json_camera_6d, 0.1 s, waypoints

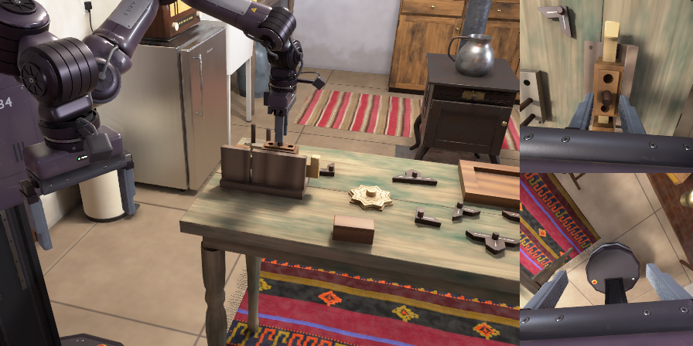R -233 65 653, -2 87 49, -72 33 -61, 110. L 54 -100 1225, -2 87 49, -27 47 -84, 34. Base. Camera 660, 1 -87 -49
{"right": {"position": [-0.233, 0.065, 0.653], "rotation": [0.695, 0.359, -0.624, -0.719, 0.327, -0.613], "gripper": 0.110}, "left": {"position": [0.054, -0.100, 1.225], "rotation": [0.963, 0.147, -0.227, -0.270, 0.467, -0.842], "gripper": 0.034}, "base": [0.000, 0.000, 0.000]}

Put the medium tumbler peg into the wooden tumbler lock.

{"right": {"position": [-0.233, 0.065, 0.653], "rotation": [0.695, 0.358, -0.624, -0.719, 0.329, -0.612], "gripper": 0.110}, "left": {"position": [0.054, -0.113, 1.222], "rotation": [0.964, 0.143, -0.225, -0.266, 0.467, -0.843], "gripper": 0.034}, "base": [0.000, 0.000, 0.000]}
